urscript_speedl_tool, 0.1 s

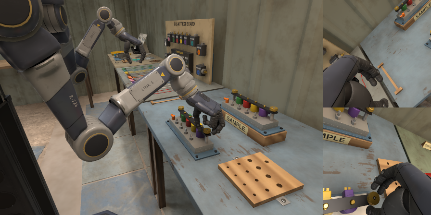R 134 339 562, 0 100 0, 96 1 -28, 30, tips 15 24 124, 24 69 126, 6 68 125, -10 40 62, -22 40 56. L -138 172 962, 0 100 0, -99 0 -16, 32, tips 15 -23 124, 23 -71 126, 6 -70 125, -10 -41 66, -21 -39 59. Base. Camera 425, -2 41 91, 100 5 0

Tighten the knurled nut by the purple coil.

speedl(in_tool([0.004, -0.001, 0.003, 0.01, -0.02, -2.03]), a=5) # right
rq_move(177) # right
set_thumb([0.000, 0.000, 0.000]) # right
set_index([-0.010, -0.001, 0.000]) # right
set_middle([0.000, 0.000, 0.000]) # right
set_ring([0.001, -0.003, 0.013]) # right
set_little([-0.002, -0.001, 0.012]) # right
speedl(in_tool([0.000, 0.000, 0.000, 0.00, 0.00, 0.00]), a=5) # left
rq_move(170) # left
set_thumb([0.000, 0.000, 0.000]) # left
set_index([0.000, 0.000, 0.000]) # left
set_middle([0.000, 0.000, 0.000]) # left
set_ring([0.000, 0.000, 0.000]) # left
set_little([0.000, 0.000, 0.000]) # left
set_base([0.000, 0.000, 0.00])
